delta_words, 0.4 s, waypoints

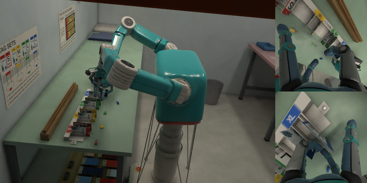R -147 754 1390, -17 99 3, 99 17 -4, 0, tips 0 -5 110, 84 0 118, 0 6 110, -76 0 122. L -151 602 1185, -20 96 18, -98 -21 6, 24, tips 0 19 111, 94 0 111, 0 -19 111, -96 0 108. Base. Camera 788, 4 46 89, 100 -8 0

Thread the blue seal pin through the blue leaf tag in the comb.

R left 5 down 9 away 2 tipnear 6 ccw 1t500509493i501500500m500486489r501500500 L right 0i503500497m500500500r500500500 B500500500
